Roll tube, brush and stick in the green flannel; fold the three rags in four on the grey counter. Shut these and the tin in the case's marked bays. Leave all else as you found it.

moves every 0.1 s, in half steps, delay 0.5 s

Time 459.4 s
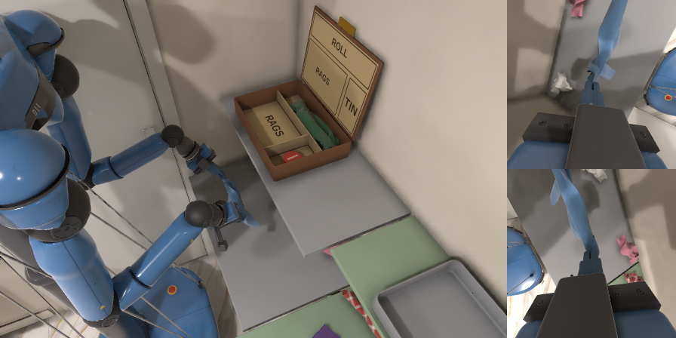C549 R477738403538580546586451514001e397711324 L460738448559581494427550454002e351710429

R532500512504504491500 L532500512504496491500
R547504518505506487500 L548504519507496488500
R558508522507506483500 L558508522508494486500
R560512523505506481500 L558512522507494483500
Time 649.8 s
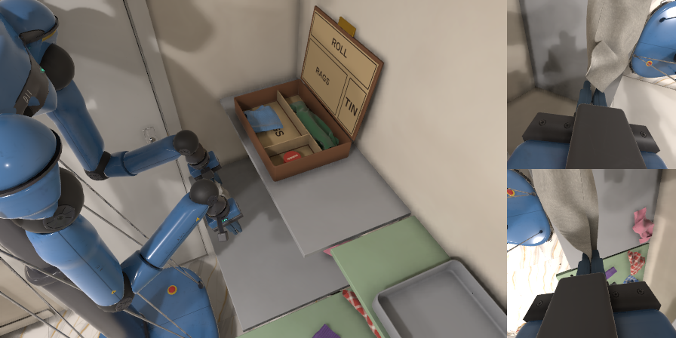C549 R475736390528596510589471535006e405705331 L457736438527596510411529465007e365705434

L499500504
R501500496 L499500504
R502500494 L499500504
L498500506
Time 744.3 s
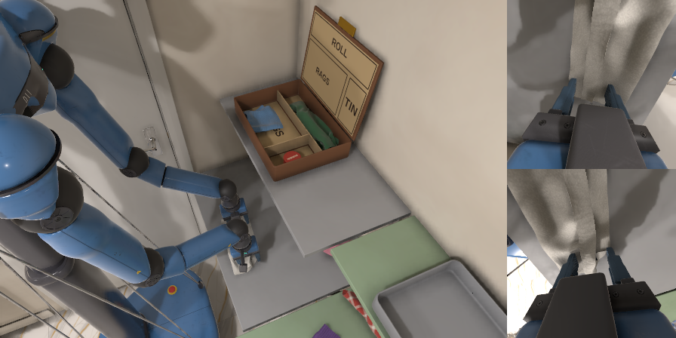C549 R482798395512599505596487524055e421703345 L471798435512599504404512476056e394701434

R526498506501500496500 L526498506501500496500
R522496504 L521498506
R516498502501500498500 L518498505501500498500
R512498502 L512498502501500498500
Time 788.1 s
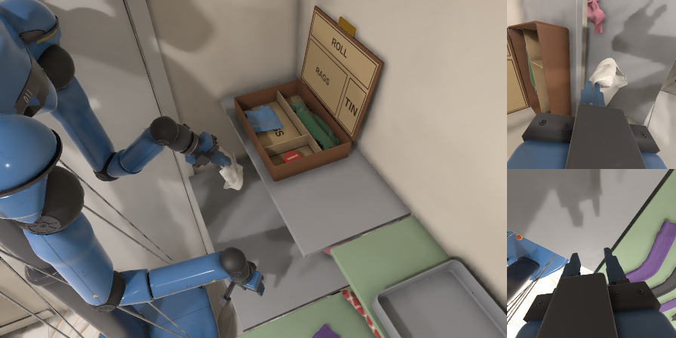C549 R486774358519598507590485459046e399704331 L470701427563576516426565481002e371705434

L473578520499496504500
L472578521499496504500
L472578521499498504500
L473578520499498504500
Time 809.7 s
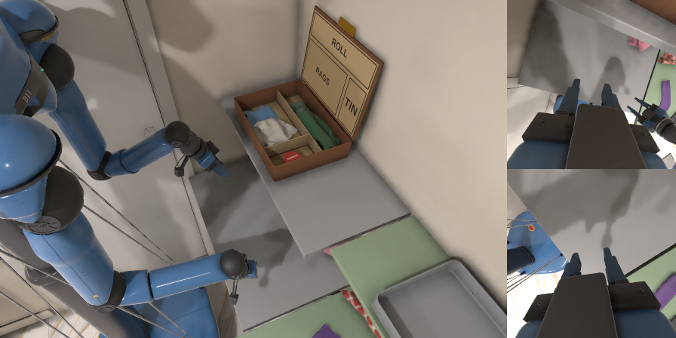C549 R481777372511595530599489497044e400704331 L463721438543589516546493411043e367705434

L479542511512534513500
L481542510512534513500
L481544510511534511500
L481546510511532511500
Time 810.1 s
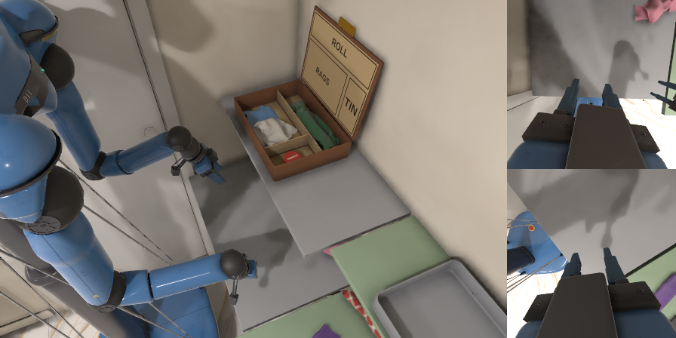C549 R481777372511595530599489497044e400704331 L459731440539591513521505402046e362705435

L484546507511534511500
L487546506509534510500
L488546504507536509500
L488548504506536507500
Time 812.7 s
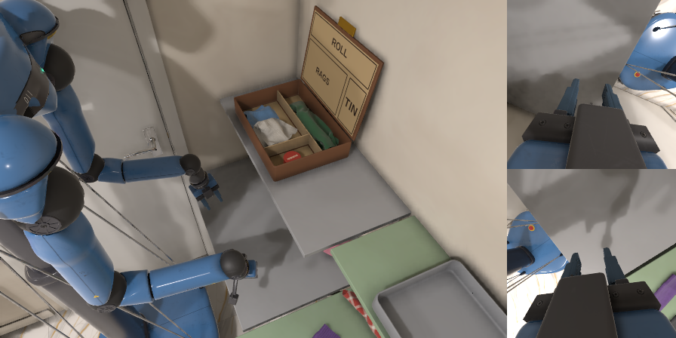C549 R481777373511595530599489497044e400705331 L447777445522597499417519448046e357704432

Re498536499 Le496536499
Re498538499 Le498538499
Re498540499 Le498540499
Re500540500 Le500540500
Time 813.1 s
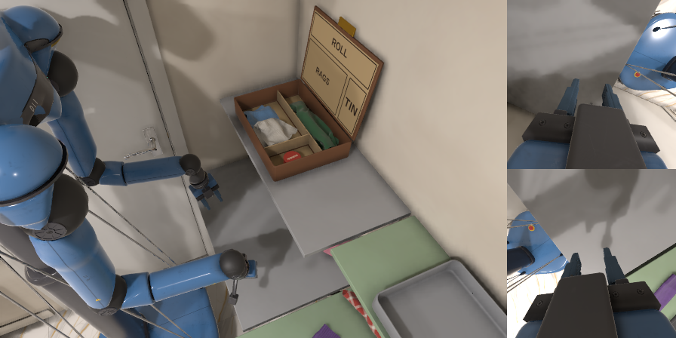C549 R481777372511595530599489497044e399709331 L447777445523597499417519448046e356709432

Re502540501 Le500540500
Re502540501 Le502540501
Re504540501 Le504540501
Re506540502 Le504540501
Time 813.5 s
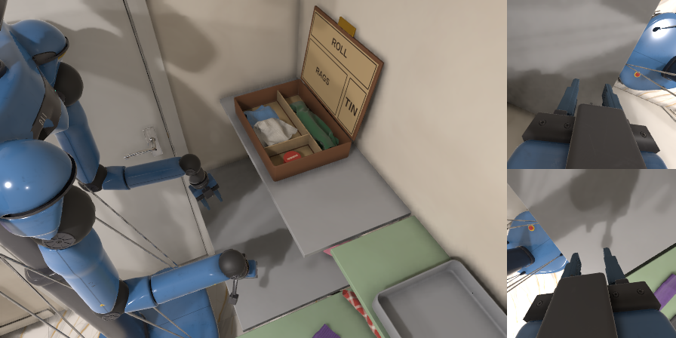C549 R481777372511595530599489497044e398717331 L447777445523597499417519447046e355717432

Re506540502 Le506540502
Re507540503 Le506540500
Re507540503 Le508540501
Re509540504 Le510540502
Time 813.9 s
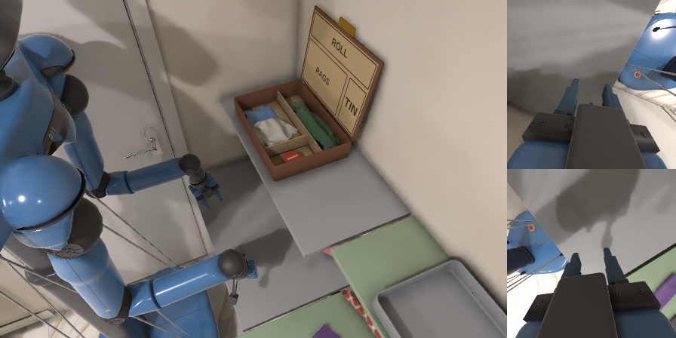C549 R481777372511595530599489497044e398726331 L447777445522597499417519447046e355725432

R500500500e509540504 Le510540502
Re511540504 Le512540502
Re511536504 Le510536502
Re509528504 L500502500e508528501
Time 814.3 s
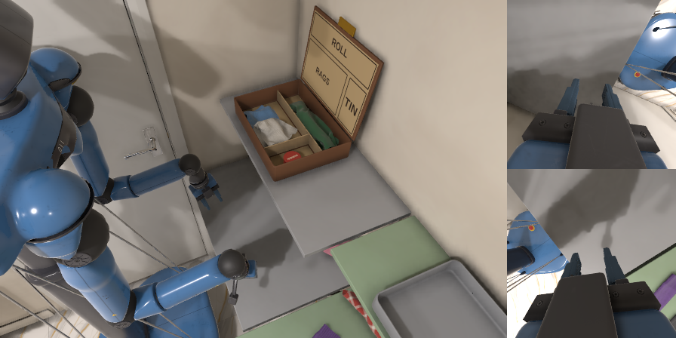C549 R481777372511595530599489497044e399735331 L447777445522597499417519448046e357734432

R500502500e507520503 Le506520500
Re506514502
hold
hold
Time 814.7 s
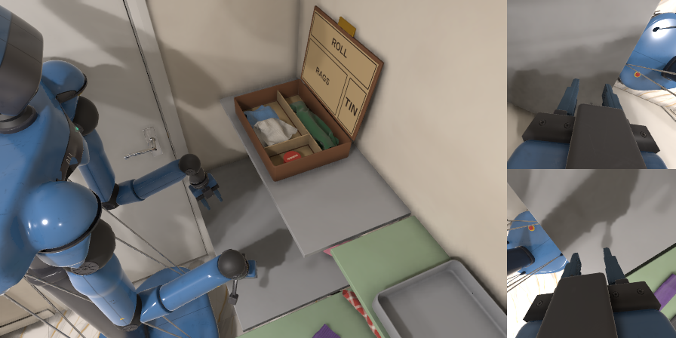C549 R481777372511595530599489497044e401744332 L447777445523597499417519448046e359743433

hold
hold
R512502507501508498500
R524502516503518499500
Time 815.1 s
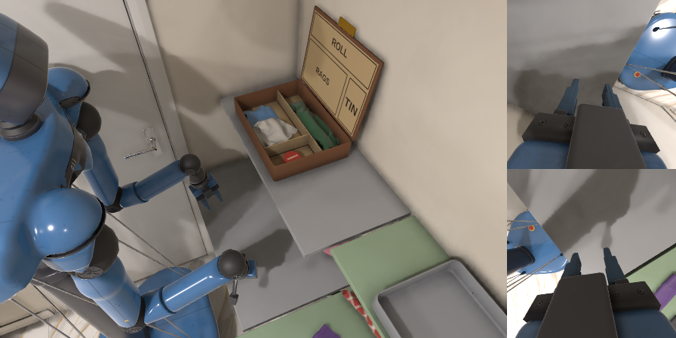C549 R481777372511595530599489497044e402749332 L447777445522597499417519448046e361748433

R536502523503526497500
R547502527504532495497
R553502529504534495500
R555502530506534496500
R555502530506536496500
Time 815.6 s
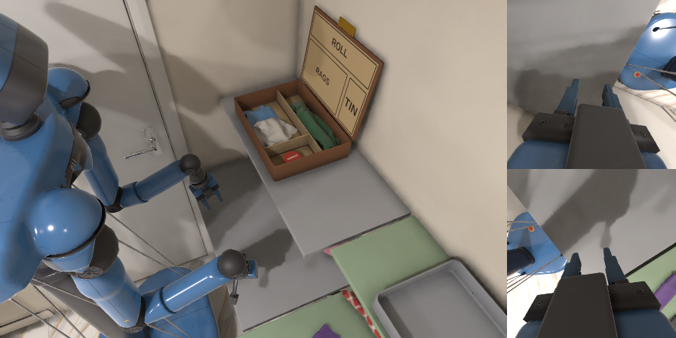C549 R482777373512595530599489495044e403749332 L447777445522597499417519448046e361748433

R556502528504536495500
R556502528504534495500
R556502528506534496500
R557502529510534497497
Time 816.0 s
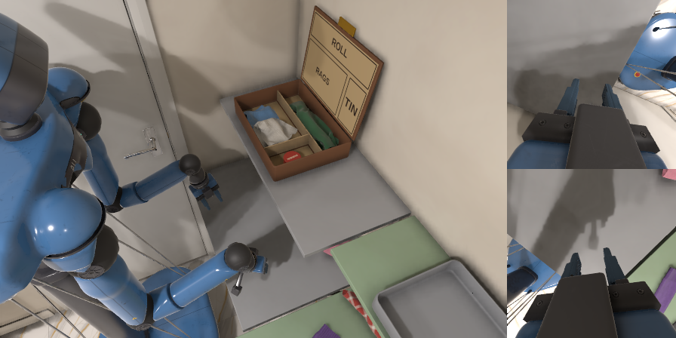C549 R491778379521593529595487472042e408749334 L447777445522597499417519448046e361748433

R559502530511534498500
R559502530511534500500
R561502530511534500500
R563502531511534498500
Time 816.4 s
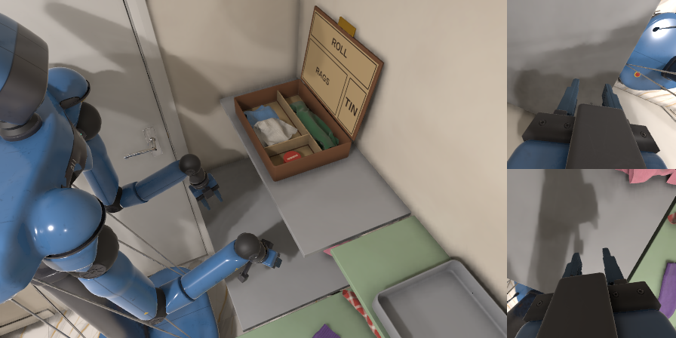C549 R504778385532592525584485447041e416748338 L447777445522597499417519448046e361748433

R561502530511532498500
R556500526511530500500
R549500523511526500500
R538500517507520498497
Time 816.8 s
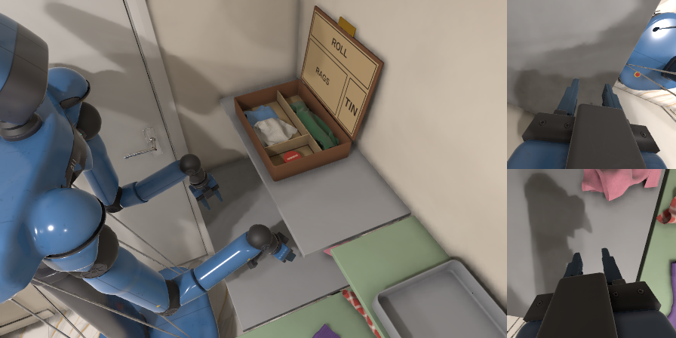C549 R517779392539590522567490426038e426747343 L447777445522597499417519448046e361748433

R525500512504514500497
R512500507503506499497
R504500501501502498497
R499500497500500500500
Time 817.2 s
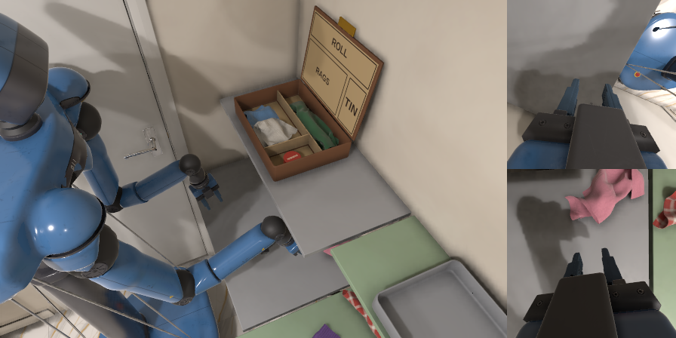C549 R530780398544588519546496412038e436743349 L447777445522597499417519448046e361748433

hold
hold
hold
R506502511499500502496
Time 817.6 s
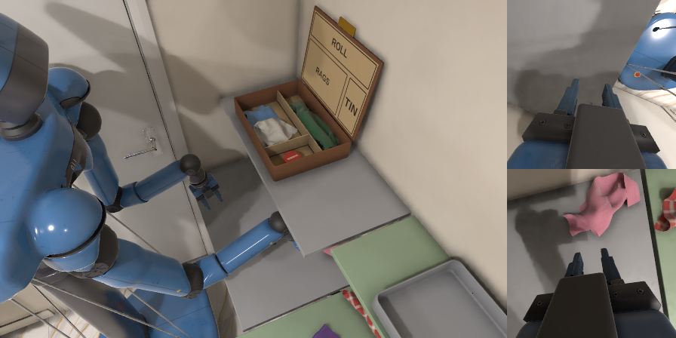C549 R537780401547587518536500407035e440741352 L447777445522597499417519448046e361748433

R513508522499500502489
R517512533499500504500
R520518538498500506492
R523518539498500506500
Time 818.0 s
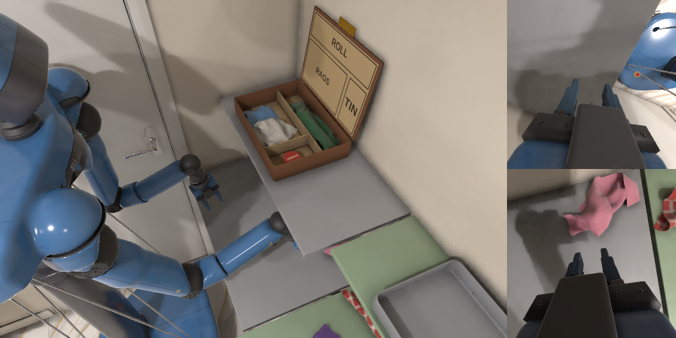C549 R537780401547587518536500407035e440741352 L447777445522597499417519448046e361748433

R525522535498500506493
R526524534500500506500
R524526531499500508500
R526528532497500507500
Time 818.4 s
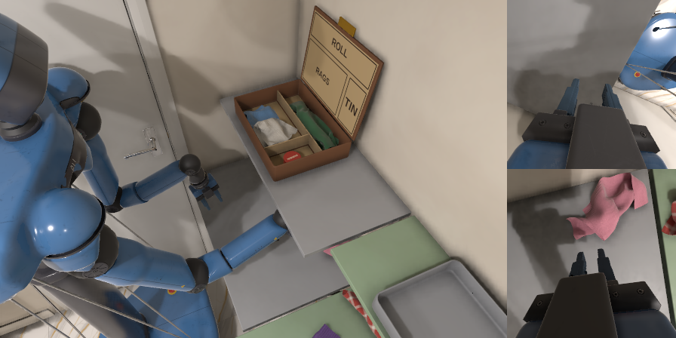C549 R540782406544588517536500407018e444739355 L447777445522597499417519448046e361748433

R527530530497500507491
R520530521497500507500
R513528511497500507500
R505524504e526470516
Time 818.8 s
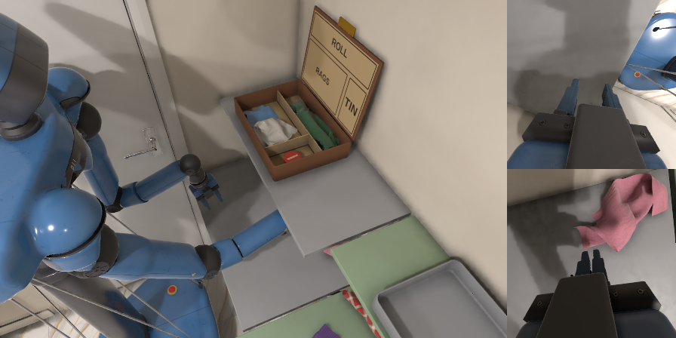C549 R545788414540590516536500407009e453732362 L447777445522597499417519448046e361748433

R500518500e510490506
hold
hold
R500500500
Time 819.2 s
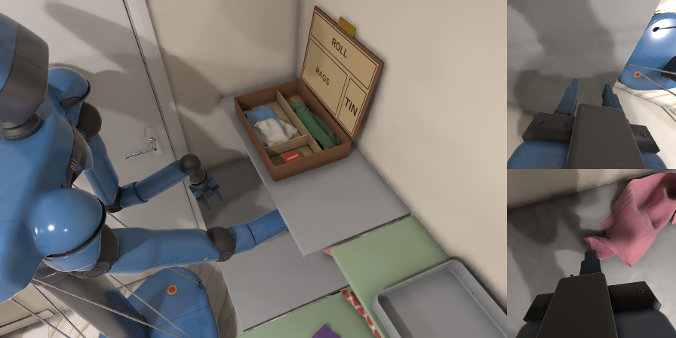C549 R550794420535593513536500407000e464720369 L447777445522597499417519447046e361748433

hold
R500500500
hold
R501500498
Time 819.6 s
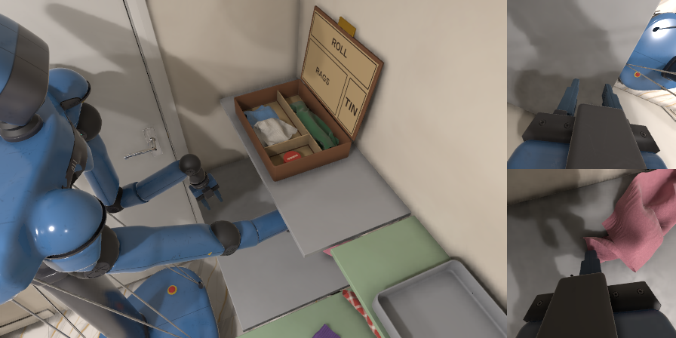C549 R551797420534593513536500407000e467716372 L447777445522597499417519448046e361749433

R501502496
hold
R503500497
hold
R500500500
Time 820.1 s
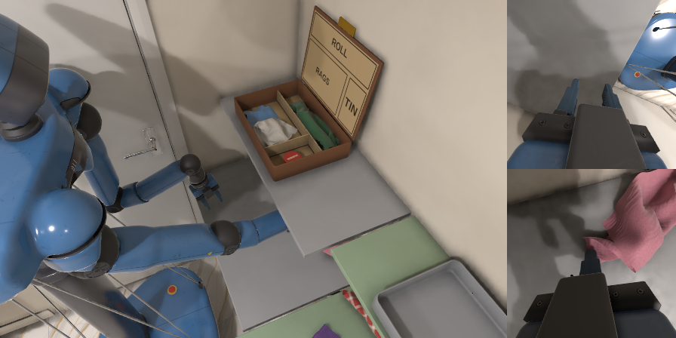C549 R551798420534593513536500407000e468716372 L447777445522597499417519448046e361749433

hold
hold
hold
R500502500
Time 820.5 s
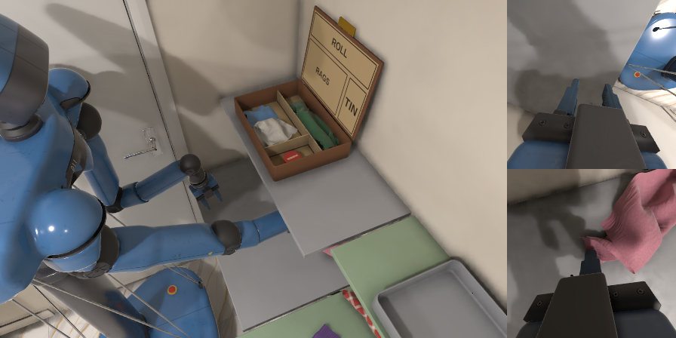C549 R551798419534593513536500407000e468715372 L447777445522597499417519448046e361749433

R500504500
R498506499
hold
R488506504
R473506509
R457506511499500502500
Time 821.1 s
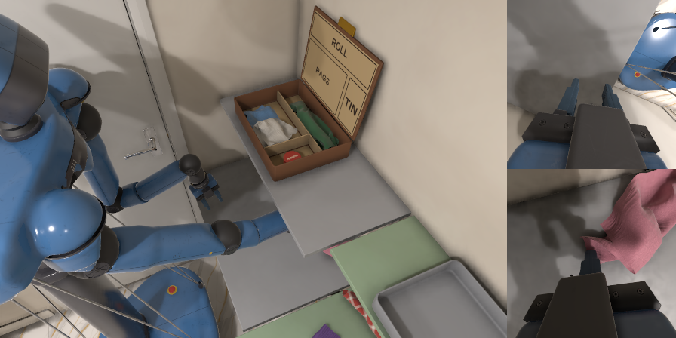C549 R551798419534593513536500407000e468715372 L447777445522597499417519448046e361749433

R446508511
R443508510
R440508505
R439508502
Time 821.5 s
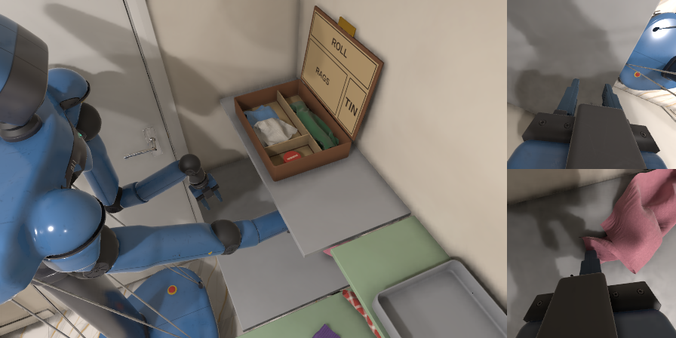C549 R551798420534593513536500407000e468716372 L447777445522597499417519448046e361749433

R441508498
R442510490
R444510485
R443510480
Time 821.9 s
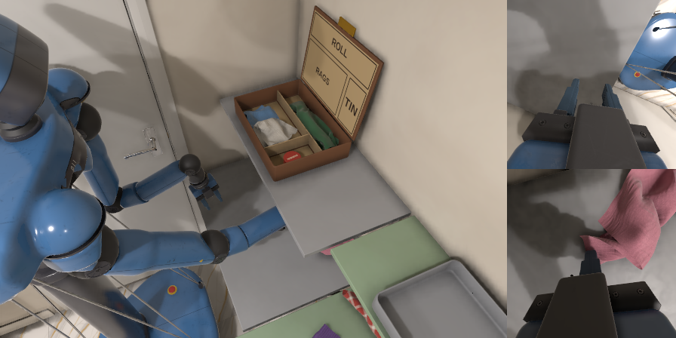C549 R541798422534593513536500407000e458726369 L447777445522597499417519448046e361749433

R444508478
R445508476
R445510476
R445510476
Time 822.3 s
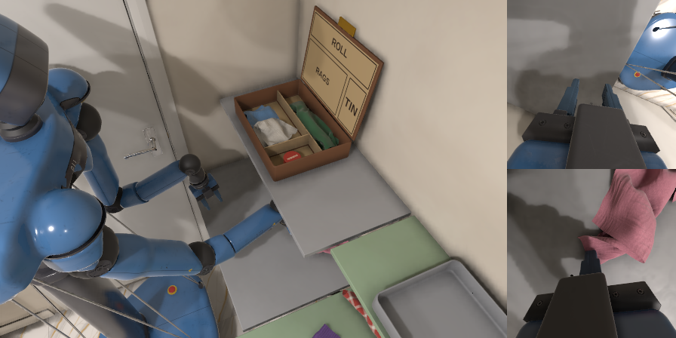C549 R529798422534593513536500407000e447735365 L447777445522597499417519448046e361749433

R445508476
R446508475
R446508475
R446508475
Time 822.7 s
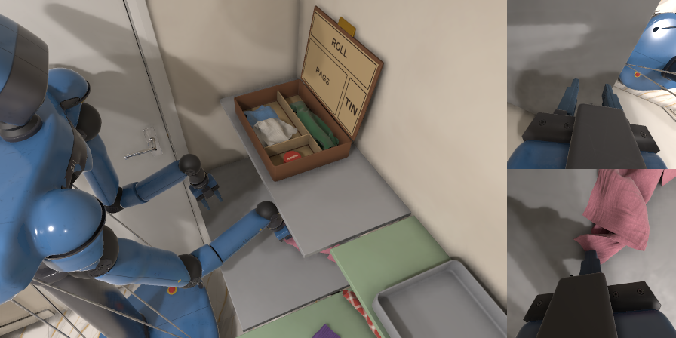C549 R517798418534593513536500407000e436741358 L447777445522597499417519448046e361749433

R446508473
R447508471
R449508472
R450508470
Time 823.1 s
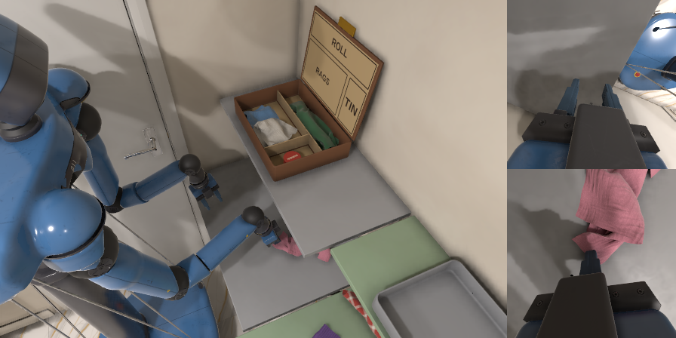C549 R506798413534593513536500407000e427746351 L447777445522597499417519448046e361749433

R450508468
R454508469
R461508474
R469508480
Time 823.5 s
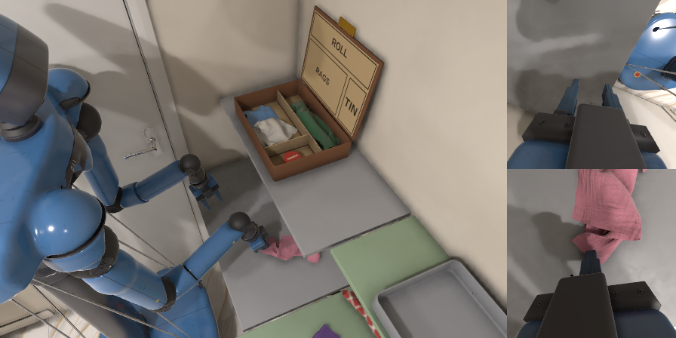C549 R495798408534593513536500407000e418748344 L447777445522597499417519448046e361749433

R478508485
R488508491
hold
hold
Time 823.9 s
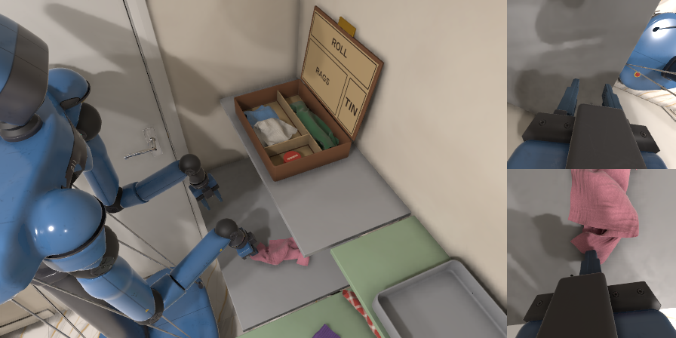C549 R485798402534593513536500407000e410749336 L447777445522597499417519448046e361749433

R498492499498500506510
R497484497493498512518
R500472500492494516500
R500466500490488520528
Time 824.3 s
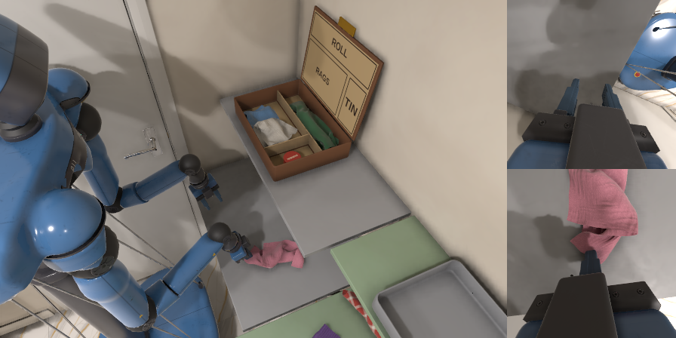C549 R480798399534593513536500407000e407749332 L447777445522597499417519448046e361749433

R500464500490482520500
R501466498491478518515
R503470499489476517500
R503472499489476517508
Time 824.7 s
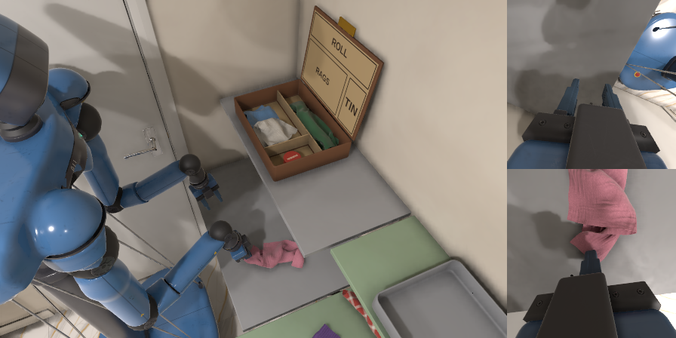C549 R480796399530595511537500407000e408749334 L447777445522597499417519448046e361749433

R503478497490478515500
R503482497492482514504
R501488496494486510500
R501494498495490507500
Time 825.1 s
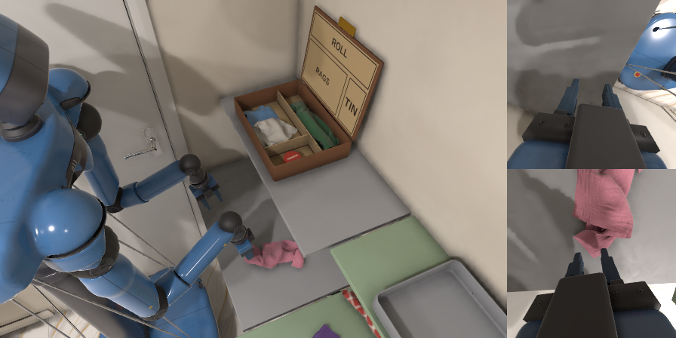C549 R480789399515599507548499412038e415749340 L447777445522597499417519448046e361749433

R500496500
hold
hold
L506500496493502497500
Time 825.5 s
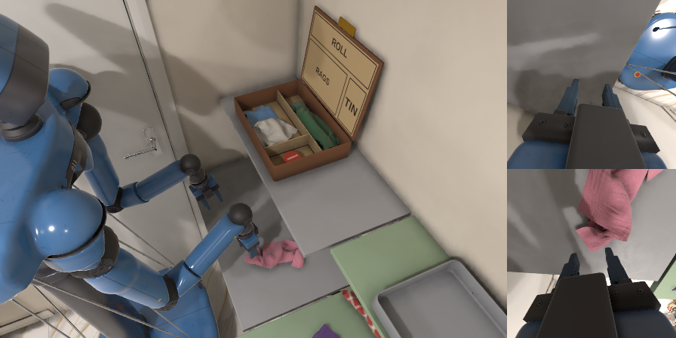C549 R481784398502600501562500422050e422747346 L447777445522597499417519448046e361749433

L512502492485506494500
L518504488475510492500
L521504485469512492503
L522502483467512491500
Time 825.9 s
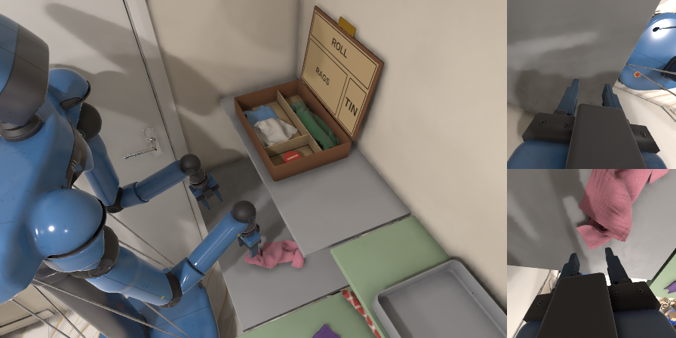C549 R481783398499600499566500425050e424747348 L447777445522597499417519448046e361749433

L522500483468512490500
L522500483468512490500
L522500483467512491500
L518500486469510490500
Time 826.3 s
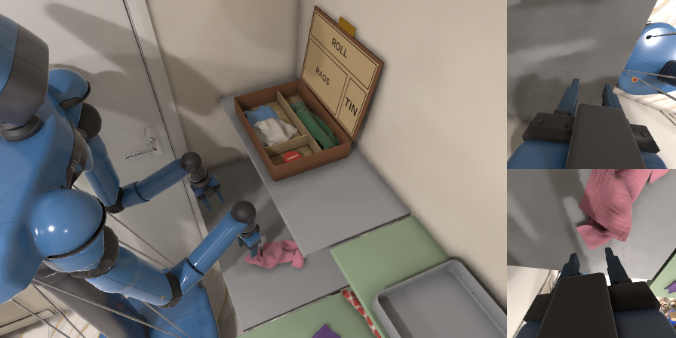C549 R481783398499600499566500425050e424747348 L450778443525596487415516449046e362749433

L515500489475508492500
L512500492481506495500
L508500495486504497500
L503500497493502497500
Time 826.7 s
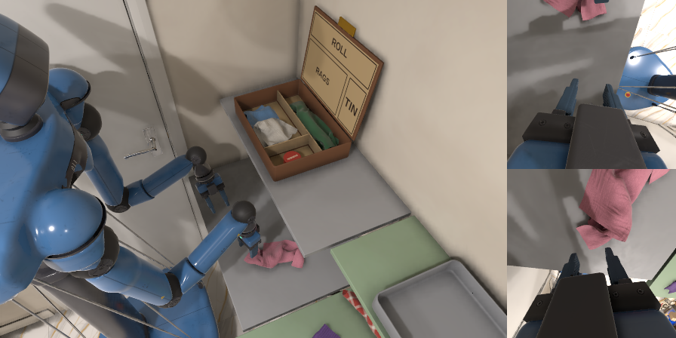C549 R481783398499600499566500425050e423747348 L455778439529587461412510454049e366749433

hold
hold
hold
R516496493501504496500
